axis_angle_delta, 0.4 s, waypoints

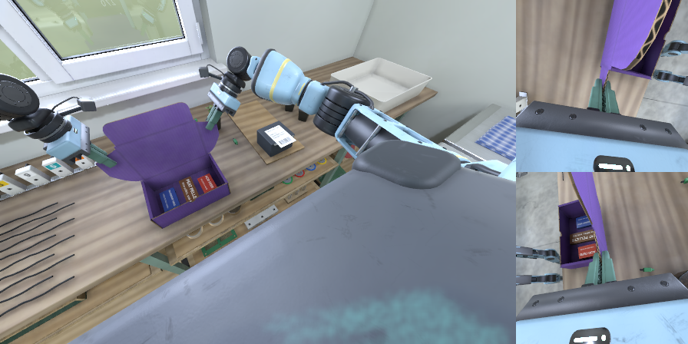R 632 -147 193, -3 68 -73, 100 2 -3, 3. L 632 150 191, -1 -24 -97, -100 0 1, 3. Base. Head -32 53. Camera 149 -38 559, 51 -32 -80, -53 -85 0

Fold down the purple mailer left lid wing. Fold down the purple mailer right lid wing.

right position: -0.2 0.2 -0.2; rotation: -0.15 -0.05 -0.99 2.7; gripper: 0.0
left position: -0.3 -0.2 -0.2; rotation: 0.00 -0.03 1.00 2.1; gripper: 0.0
base: 0.0 0.0 0.0
